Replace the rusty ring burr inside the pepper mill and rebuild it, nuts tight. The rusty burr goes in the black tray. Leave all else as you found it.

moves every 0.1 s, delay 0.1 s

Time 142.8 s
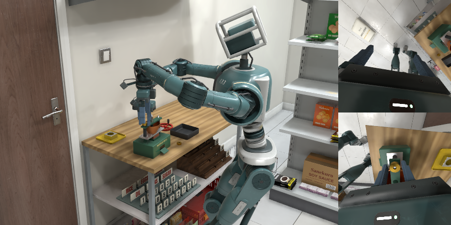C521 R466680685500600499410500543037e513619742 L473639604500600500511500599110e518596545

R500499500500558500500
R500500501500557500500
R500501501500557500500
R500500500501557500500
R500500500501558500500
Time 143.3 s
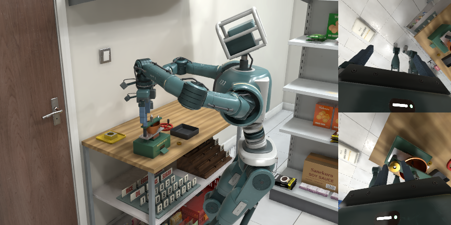C521 R466680685500600499492501600037e513618742 L473639604500600500511500599110e518596545

R500500500500558500500
R500500500500554500500
R500500500500534500500
R500500500500513500500
hold
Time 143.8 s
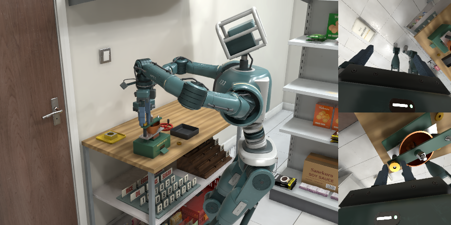C521 R466680685500600499574500567037e513617742 L473639604500600500511500599110e518596545

hold
R500500500500498500463
R500500500500493500500
R500500500500476500500
R500500500500458500500
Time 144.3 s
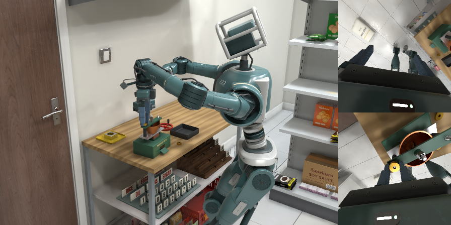C521 R466680685500600499570500571026e513617742 L473639604500600500511500599110e518596545

R500500500500448500500e500499500
R500500500500446500500
R500500499500446500500
R500500499500446500500
R500500499500446500500
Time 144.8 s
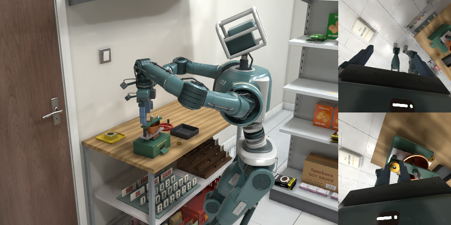C521 R466680685500600500484500599025e513617742 L473639604500600500511500599110e518596545

R500500499499446500500
R500500499499446500500
R500500499500446500500
R500500499500446500500
R500500499500446500500
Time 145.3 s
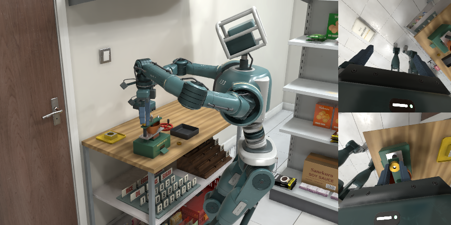C521 R466680685500600500409500542025e513619743 L473639604500600500511500599110e518596545

R500500499500446499500
R500500499500446499500
R500500499500446500500e500500500
R500499499500446499500
R500499499500445499500
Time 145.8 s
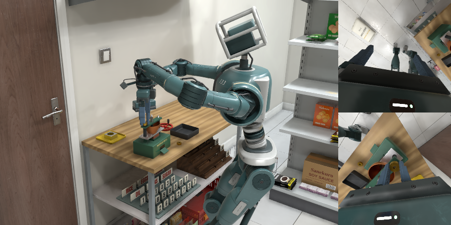C521 R466680685499600500414499448025e513620743 L473639604500600500511500599110e518596545

R500498499500446500500
R500498499500446500500
R500499499500446500500
R500499499500446499500
R500499500500449499500
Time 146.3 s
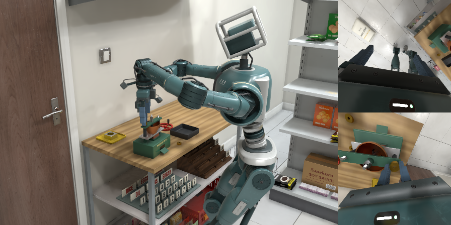C521 R466680685500600500495500400025e513621743 L473639604500600500511500599110e518596545

R500499500499467500500
hold
hold
hold
R500483503501508500500
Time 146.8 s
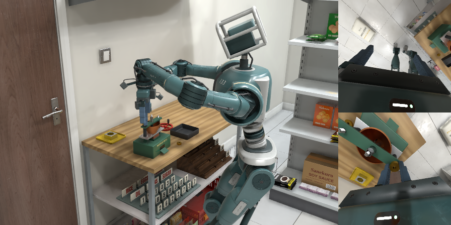C521 R466679685500600499533499406025e513621743 L473639604500600500511500599110e518596545

R500468508501518500500e504481505
R500466522500529500500e509480514
R501477538500539500500e515487524
R501491552500548500500e521494532
R502504559500552500500
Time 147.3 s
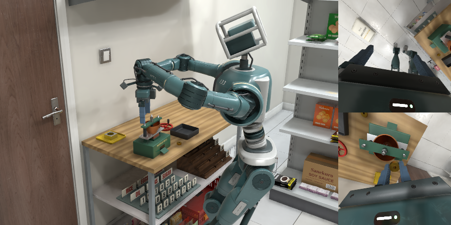C521 R466667696499600500486500401025e517614749 L473639604500600500511500599110e518596545

R503514560500553500500
R503520559501553500500
R502524557501553499500
R502526557500553500500
R502527557501553500500
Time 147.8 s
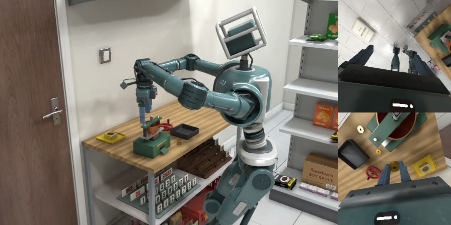C521 R467676727500600500410500456025e529618765 L473639604500600500511500599110e518596545

R502530556501553500500e518509515
R502530553501552500500
R502531553501552501500
R502532552501551501500
R502533552501551501500
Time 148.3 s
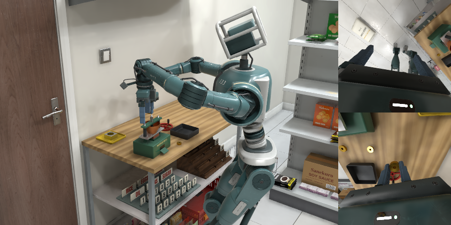C521 R467692756500600500413500549025e538624773 L473639604500600500511500599110e518596545

R502534552501551500500
R502535551501551500500
R502536549501551501500
R502537546501549501500
R502535537501541501500
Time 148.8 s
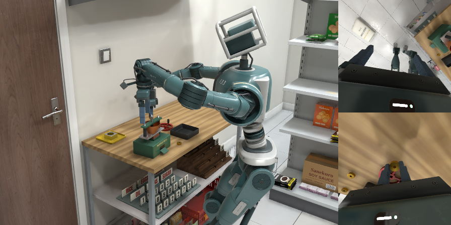C521 R468711783501600500488501599025e539633772 L473639604500600500511500599110e518596545

R501531526501531501500
R499523513501517501500
R499516504500506500500
R499509500
hold
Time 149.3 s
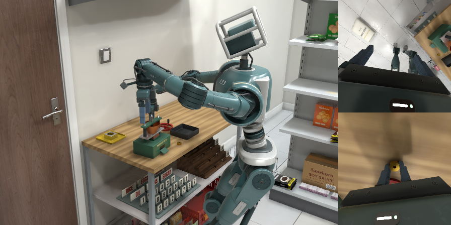C521 R468723793500600499527501596025e533642766 L473639604499600500511500599110e518596545

hold
hold
R500506500500499500525
hold
hold
hold
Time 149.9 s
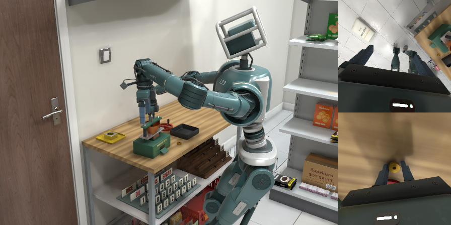C521 R468724793500600499526501597039e533643765 L473639604500600500511500599110e518596545

hold
R500500498
R500492497500499499500
R500478496500496499500
R500465488500492500500e514473518
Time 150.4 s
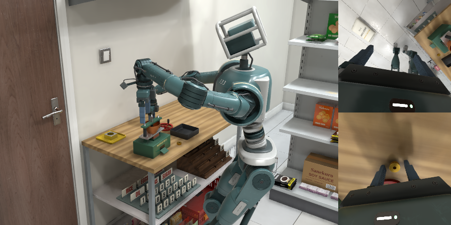C521 R469723792500600499526501597050e533642766 L473639604500600500511500599110e518596545

R501459474500486500500
R502459462500482500500
R502461456500481500500
R502464453499481500500
R502466450499480500500
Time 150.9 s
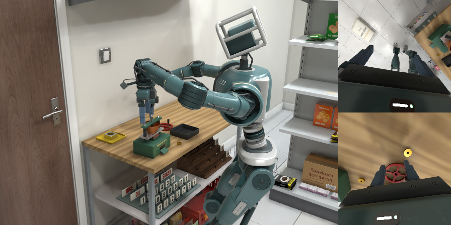C521 R469703778500600500501500600050e541629775 L473639604500600500511500599110e518596545

R502468448499480499500
R502470448500480499500
R502471447500480500500
R502473447499480500500
R502474447499480499500e486487490
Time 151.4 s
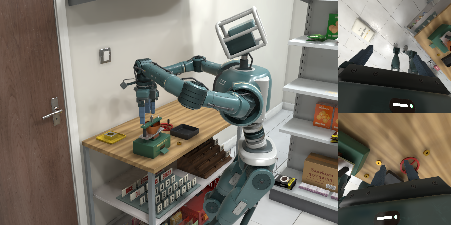C521 R471686751500600500465499594050e541622775 L473639604500600500511500599110e518596545

R502475446499479499500
R502476445500479500500
R502478444499480500500
R503480444499480500500
R503483444499480500500
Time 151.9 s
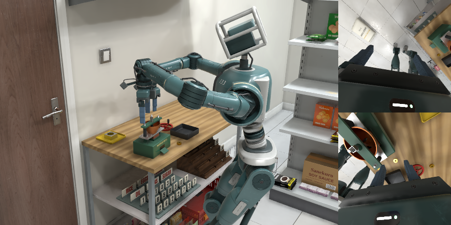C521 R473673723500600500433500574050e532616768 L473639604500600500511500599110e518596545

R503490450500482500500
R502500460500485500500e482496479
R501506475500490500500
R500504490
hold
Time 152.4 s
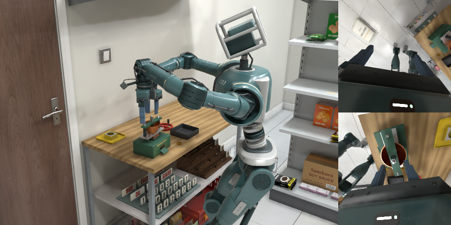C521 R474670700500600500414500551050e522614757 L473639604500600500511500599110e518596545

hold
R500500500
R500502500
R500512500
R500522500499500499500
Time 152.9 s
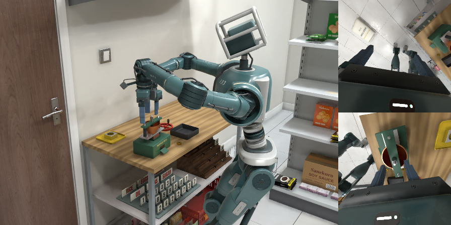C521 R474670699500600500414500551050e522614756 L473639604500600500511500599110e518596545

R500526500
R501524501
R501519500
R500514500
R500508500
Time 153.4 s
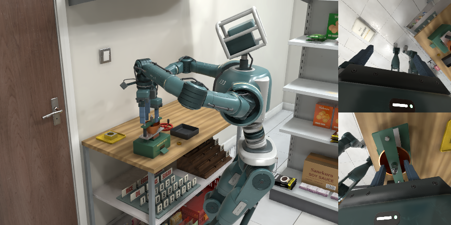C521 R474682699501600499414501551050e521619757 L473639604500600500511500599110e518596545

hold
hold
hold
R500500500500500501460
R500500500500500501460
R500500500500500500460
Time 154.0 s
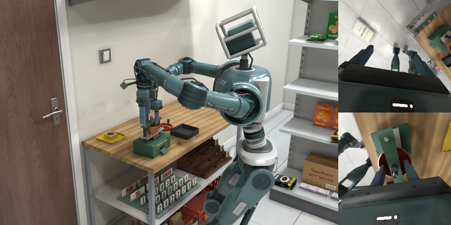C521 R474684699500600499414501551047e521620757 L473639604500600500511500599110e518596545

R500499500500500499462
hold
hold
R500493500
R499480500
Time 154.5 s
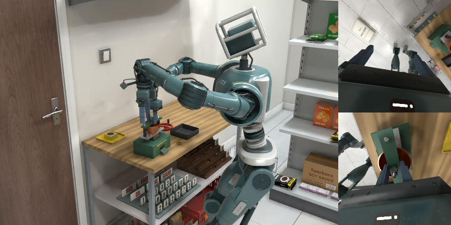C521 R474684699501600499414501551030e521620757 L473639604500600500511500599110e518596545

R499468500
R500464500
R498469505
R494477515500502500500
R490493528500503500500
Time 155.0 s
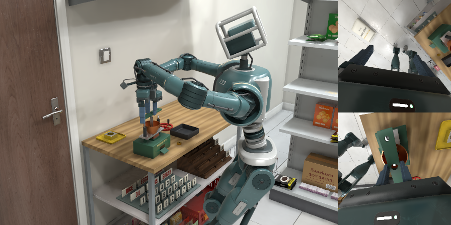C521 R474670700500600499414501551030e522615757 L473639604500600500511500599110e518596545

R487509540500504500500e512502514
R485523548501505500500
R483529549501505501500
R484533548500505500500
R484535547500505500500
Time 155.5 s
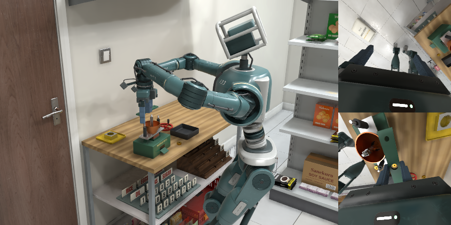C521 R467676720500600499418501557030e527617763 L473639604500600500511500599110e518596545

R485537547501505501500
R486538544501505501500
R486540543500505500500
R486541542500505500500
R486542540501504501500
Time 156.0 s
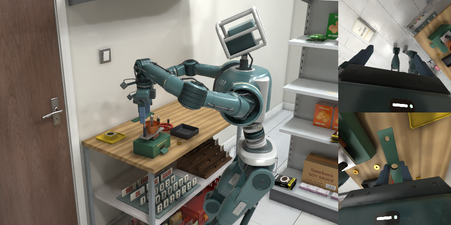C521 R458696744500600499424501565030e529627765 L473639604500600500511500599110e518596545

R487544538501504501500
R489542531500504500500
R492538521500503500500
R495530511501502501500
R498521503
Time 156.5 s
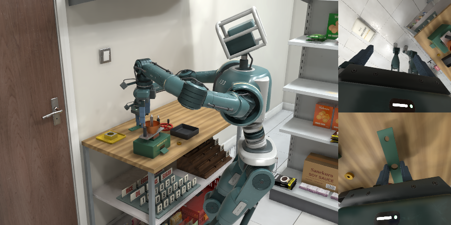C521 R452718763501600499429501570030e523640756 L473639604500600500511500599110e518596545

R499512500
hold
hold
hold
R499501500500500500513
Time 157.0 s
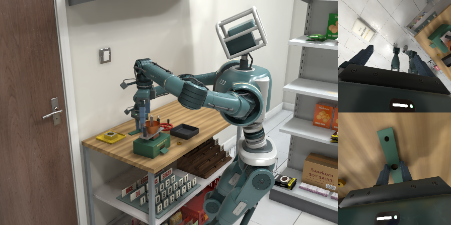C521 R452724764500600500429500571030e522644752 L473639604500600500511500599110e518596545

hold
R500501499
hold
R501492497
R503477494500499500500
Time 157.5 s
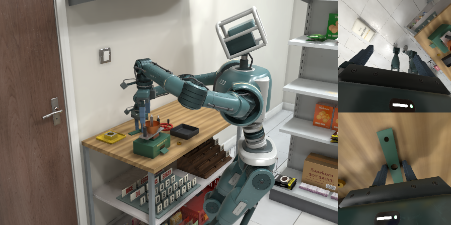C521 R452724763500600499429500571043e521644752 L473639604500600500511500599110e518596545

R508463487500497500500
R515456477500496500500
R519455469500495500500
R521455464499494500500e518471521
R523456461499494499500
